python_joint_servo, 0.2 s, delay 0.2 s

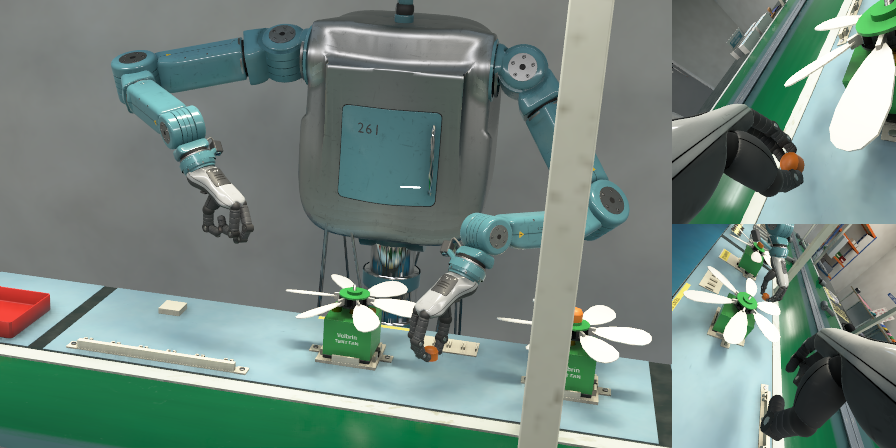R joints 63 72 -72 119 87 -47 -21, 407 -238 203, 1 0 -100, 47 88 0, 22, tips 16 21 107, 17 73 107, 7 43 74. L joints 27 37 -45 106 33 -58 14, 456 152 71, 0 0 -100, -83 55 0, 20, tips 15 -28 125, 24 -63 126, 7 -64 125. Torso joints 349. Base. Camera 2046 339 810, -93 -21 -31, -24 97 5
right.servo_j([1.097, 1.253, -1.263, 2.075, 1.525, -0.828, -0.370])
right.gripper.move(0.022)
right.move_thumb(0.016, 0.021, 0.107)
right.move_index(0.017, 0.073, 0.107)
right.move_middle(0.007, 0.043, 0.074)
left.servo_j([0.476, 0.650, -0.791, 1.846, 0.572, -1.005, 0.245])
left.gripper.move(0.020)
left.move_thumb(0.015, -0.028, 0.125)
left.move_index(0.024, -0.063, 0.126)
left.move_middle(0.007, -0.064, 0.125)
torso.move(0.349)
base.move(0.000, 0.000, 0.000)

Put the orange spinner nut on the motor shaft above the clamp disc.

right.servo_j([1.097, 1.253, -1.263, 2.074, 1.526, -0.827, -0.371])
right.move_index(0.016, 0.073, 0.107)
left.servo_j([0.549, 0.553, -0.804, 2.108, 0.487, -1.358, 0.444])
left.gripper.move(0.005)
left.move_thumb(0.017, -0.042, 0.120)
left.move_index(0.022, -0.055, 0.124)
left.move_middle(0.006, -0.058, 0.123)
